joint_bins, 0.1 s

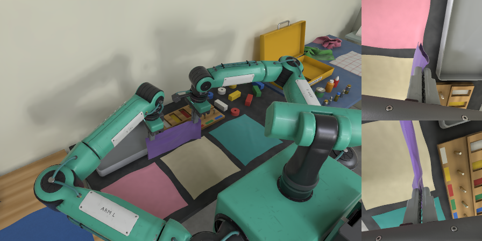R joints 104 32 -87 108 97 -95 -9, 546 -94 1040, 13 -1 -99, 99 -9 13, 3. L joints 98 33 -80 105 -87 98 -22, 563 101 1042, 14 -2 -99, 99 -9 14, 2. Torso joints 560. Base. Camera -89 434 1748, 61 -44 -65, -59 -81 0

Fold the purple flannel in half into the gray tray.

127 121 128 119 125 129 122 14 127 132 128 126 124 126 124 0 128 128 128 128
